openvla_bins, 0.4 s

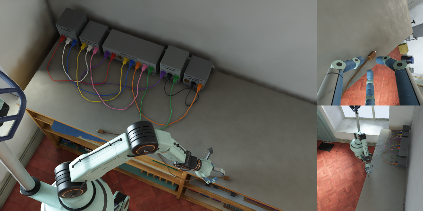R 290 336 1667, 73 38 56, 20 66 -72, 33, tips 0 -25 147, 21 12 147, -21 12 147. Base. Camera 2512, 0 -43 -90

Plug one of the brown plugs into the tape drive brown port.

144 133 129 128 128 128 60 128 128 128 128 128 128 128 128 128 128 128 128
